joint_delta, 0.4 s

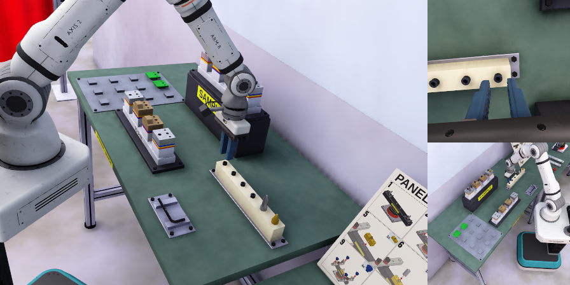R joints 48 34 108 0 38 -15, 400 -382 83, 0 0 -100, 55 84 0, 22. Torso joints 556. Base. Camera -458 -724 691, 77 35 -53, 48 -87 13

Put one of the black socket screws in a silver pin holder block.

R501521502500477499500 B500500500
